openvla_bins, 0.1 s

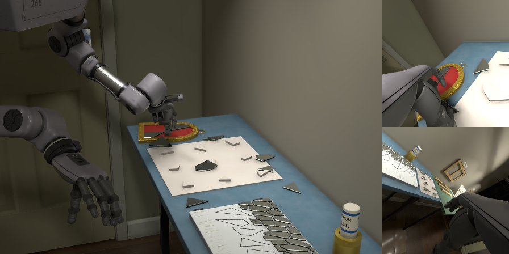R -195 183 1043, 8 100 -3, 85 -9 -51, 96, tips 15 -12 123, 26 105 124, 5 106 125, -16 106 122, -40 102 103. L -68 15 1754, 14 91 39, -7 40 -91, 31, tips 16 -15 109, 24 -78 111, 5 -44 74, -11 -40 66, -27 -38 59. Base. Camera 1539, -1 -92 -38

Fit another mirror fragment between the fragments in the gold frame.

128 128 128 128 128 128 255 128 128 128 128 128 128 128 128 128 128 128 128 128 128 128 143 132 117 130 139 135 81 128 128 128 128 128 128 128 128 128 128 128 128 128 128 128 128 128 128
